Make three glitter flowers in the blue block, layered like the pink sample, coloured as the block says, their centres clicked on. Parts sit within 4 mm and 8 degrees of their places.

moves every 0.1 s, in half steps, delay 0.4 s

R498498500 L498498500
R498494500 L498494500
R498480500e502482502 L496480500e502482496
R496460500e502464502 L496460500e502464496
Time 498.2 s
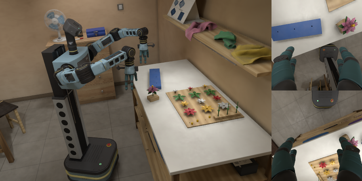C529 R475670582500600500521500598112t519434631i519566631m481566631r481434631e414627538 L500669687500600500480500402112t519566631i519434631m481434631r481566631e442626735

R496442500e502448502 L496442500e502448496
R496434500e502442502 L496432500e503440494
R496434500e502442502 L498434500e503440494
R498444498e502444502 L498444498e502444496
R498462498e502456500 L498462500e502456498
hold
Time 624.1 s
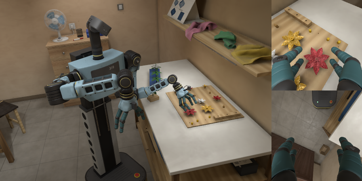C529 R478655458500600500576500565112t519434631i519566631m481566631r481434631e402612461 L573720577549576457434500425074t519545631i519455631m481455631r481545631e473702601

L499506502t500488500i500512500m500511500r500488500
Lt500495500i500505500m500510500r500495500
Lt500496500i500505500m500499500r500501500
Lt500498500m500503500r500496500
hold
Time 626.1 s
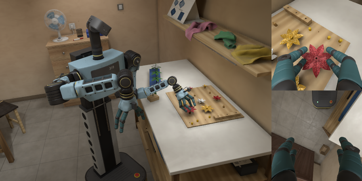C529 R478655458500600500576500565112t519434631i519566631m481566631r481434631e402612461 L573721577550575457434500425047t519531631i519469631m481463631r481535631e472702601

L472486590499490502500
L465482616501486503500
L460480631502482501500
L456480638502482501500
L455478640502480501500
L453474641502480501500
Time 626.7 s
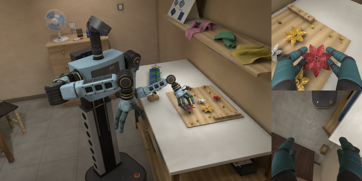C529 R478655458500600500576500565112t519434631i519566631m481566631r481434631e402612461 L570720585551576458437500423047t519531631i519469631m481463631r481535631e469701605

L449472639502480501500
L446468637502482501500
L441462634502482501500
L436456629502482501500
L430448624502482501500
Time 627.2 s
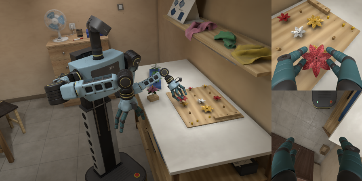C529 R478655458500600500576500565112t519434631i519566631m481566631r481434631e402612461 L563716609554576465446500416047t519531631i519469631m481463631r481535631e463699611

L424444618502482501500
L419446615501482503500
L416454616499480502500
L415466618499480502500
L413478621502480501500
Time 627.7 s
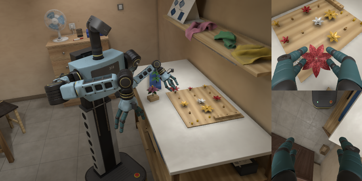C529 R478655458500600500576500565112t519434631i519566631m481566631r481434631e402612461 L550708638558577473458500409047t519531631i519469631m481463631r481535631e455695621

L411486622502480501500
L411490622502480501500
L411494622502480501500
L411498622501480503500e484474528
L411502622501480503500
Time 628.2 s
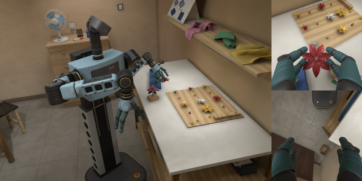C529 R478655458500600500576500565112t519434631i519566631m481566631r481434631e402612461 L534700661560577480470500405047t519531631i519469631m481463631r481535631e448689627

L411506622501480503500
L413508621502480501500
L417510614502480501500
L431508594502484501500
L447506569501488503500
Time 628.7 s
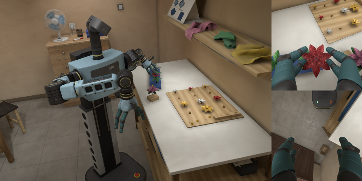C529 R478655458500600500576500565112t519434631i519566631m481566631r481434631e402612461 L519699682561578488481500402047t519531631i519469631m481463631r481535631e445685631

L469504542
hold
hold
hold
hold
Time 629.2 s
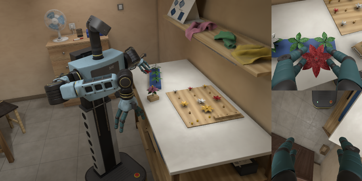C529 R478655458500600500576500565112t519434631i519566631m481566631r481434631e402612461 L504700703562578495492499400047t519531631i519469631m481463631r481535631e444679638

hold
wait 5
L515500511
L535500524
L562500544
L584500559
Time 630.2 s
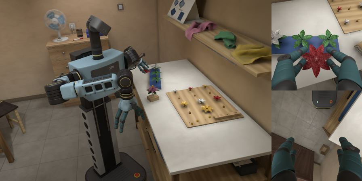C529 R478655458500600500576500565112t519434631i519566631m481566631r481434631e402612461 L502701706561579496494500400047t519531631i519469631m481463631r481535631e444678639

L595500567
L596500566
L577500555503498499500
L556500539
L531500522
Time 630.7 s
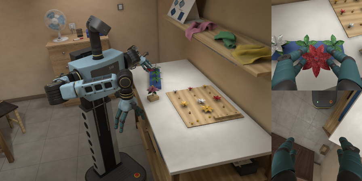C529 R478655458500600500576500565112t519434631i519566631m481566631r481434631e402612461 L514701714562579495493499400047t519531631i519469631m481463631r481535631e452676648

L515500511
L504502505
L499506502
L498508499
L498510499
